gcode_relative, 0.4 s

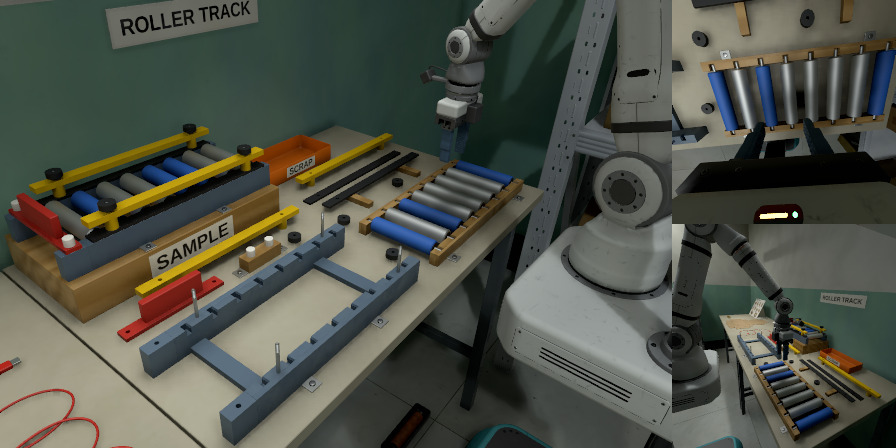R 442 -108 170, 0 -1 -100, 2 -100 1, 54. Base. Camera -51 850 622, 55 -65 -52, -75 -66 2

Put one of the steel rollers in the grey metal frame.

G91 G1 X-1.6 Y66.3 Z-61.2 A0.4 B-0.1 C0.7 S43.5
